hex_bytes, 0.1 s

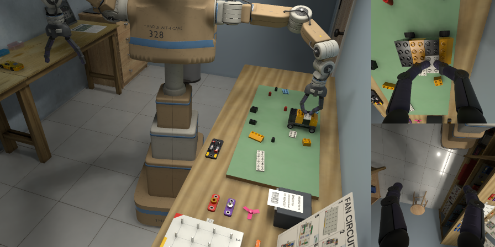R -472 489 1148, 0 100 0, 99 0 -11, 126, tips 0 -74 146, 0 74 147. L 574 779 1225, -4 100 1, 93 4 -35, 6, tips 0 9 146, 0 -14 147. Base. Camera 892, 0 57 82, 100 0 0

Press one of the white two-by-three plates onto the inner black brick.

800800800800800800000800800800800800800800800800800800800FFF800800800800800800800800800
